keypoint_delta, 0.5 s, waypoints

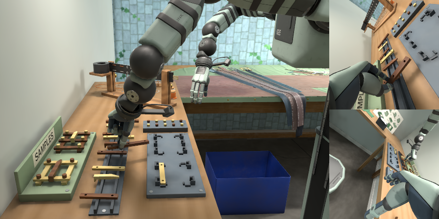R 144 332 1064, 1 100 0, -38 0 -92, 81, tips 13 -10 103, 18 89 104, 3 90 105, -11 90 102. L -115 343 696, -18 98 -7, 43 2 -90, 2, tips 13 -27 105, 14 -47 106, 6 -37 57, -9 -35 51. Base. Camera 399, 0 34 94, 100 -1 0

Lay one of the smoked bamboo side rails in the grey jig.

R500500500 L544500534523501495512501473t501492498i501509497m500500501r500500500 B500500500
